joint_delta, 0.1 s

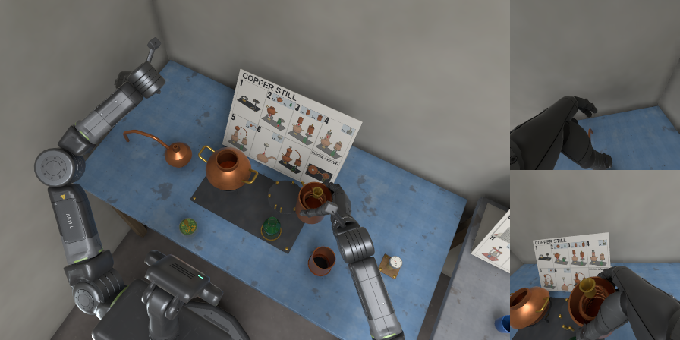R joints 128 59 -86 105 97 -56 75, 582 -152 255, 3 71 -70, 99 -12 -8, 86, tips 16 -4 125, 21 95 125, 4 98 125, -12 95 121, -27 88 109. L joints 150 42 -116 66 -105 107 -59, 628 453 305, 38 5 -92, 23 -97 4, 80, tips 15 1 124, 24 -95 126, 6 -94 125, -10 -40 66, -21 -39 60. Torso joints 107. Base. Camera 146 -206 1294, 38 21 -90, 49 -87 0

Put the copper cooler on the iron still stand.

R467424531424576502380485t502543500i499473499m500481499r501493500 L501501500504499499503501t500500500i500500500m500500500r500500500l500500500 B500500500
